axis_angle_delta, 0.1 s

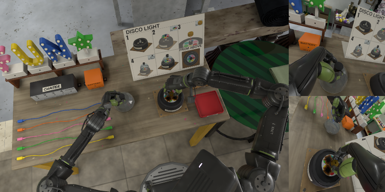R 504 -60 99, 2 -1 -100, 45 89 0, 15, tips 17 33 124, 25 63 125, 5 62 125, -11 42 56, -22 42 51. L 543 192 94, 22 -76 -61, -96 -28 0, 10, tips 16 -29 124, 16 -63 126, 6 -45 63, -10 -43 56, -22 -42 51. Base. Camera 81 135 1084, 41 -5 -91, -21 -98 -4

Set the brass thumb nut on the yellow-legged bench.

right position: 0.2 0.1 0.2; rotation: 0.00 0.02 1.00 19.4; gripper: 0.0; thumb: 0.0 2.0 -0.8; index: -0.2 -0.8 -0.2; middle: 0.1 -0.9 -0.4; ring: 0.0 0.0 0.0; little: 0.1 0.0 0.0
left position: 0.0 0.0 0.0; rotation: -0.91 0.34 -0.23 0.1; gripper: 0.0; thumb: 0.0 -1.1 -0.3; index: 0.1 1.0 -0.3; middle: 0.0 0.0 0.0; ring: 0.0 0.0 0.0; little: 0.0 0.0 0.0
base: 0.0 0.0 0.0
